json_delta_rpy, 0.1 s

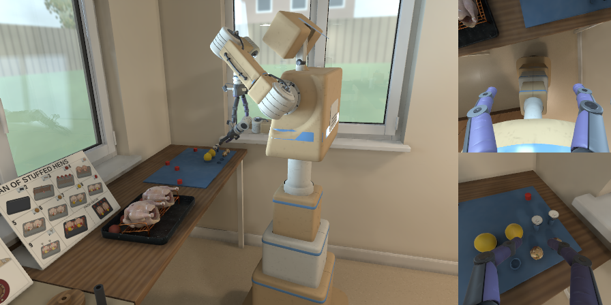R 580 -426 108, 74 -22 -64, -29 -96 0, 43, tips 0 -30 146, 0 30 147. L 283 -21 373, 0 0 -100, 0 -100 0, 126, tips 0 75 146, 0 -74 147. Base. Camera -271 1221 659, 42 -85 -32, -90 -44 -3

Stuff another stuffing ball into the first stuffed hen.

{"right": {"position": {"x": -1.4, "y": -1.6, "z": -16.1}, "rotation": {"roll": 0.1, "pitch": 0.0, "yaw": -0.6}}}
